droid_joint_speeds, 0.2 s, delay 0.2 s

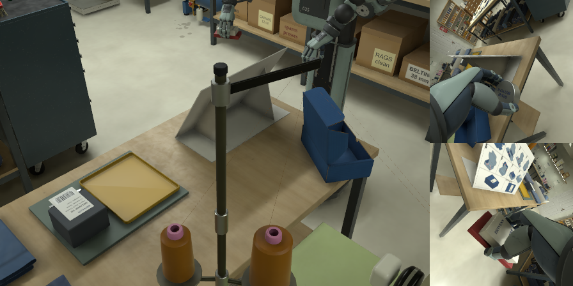R joints 127 73 73 135 66 2 -50, 416 -234 982, 0 1 -100, 91 41 0, 50, tips 12 7 105, 18 69 105, 3 70 106, -11 70 102. L joints 158 49 31 137 36 1 -42, 414 184 989, 0 1 -100, -87 50 0, 50, tips 13 -8 105, 18 -70 106, 3 -71 105, -11 -66 102. Torso joints 693. Base. Camera 1830 946 1808, -59 -53 -61, -66 75 -1

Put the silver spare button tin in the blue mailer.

[0.01, -0.01, 0.00, 0.01, 0.01, 0.00, 0.02, 0.57, 0.000, 0.000, 0.000, 0.000, 0.000, 0.000, 0.000, 0.000, 0.000, 0.000, 0.000, 0.000, 0.01, 0.02, -0.01, 0.01, 0.01, 0.00, -0.01, 0.57, 0.000, 0.000, 0.000, 0.000, 0.000, 0.000, 0.000, 0.000, 0.000, 0.000, 0.000, 0.000, 0.000, -0.001, 0.015, -0.02]
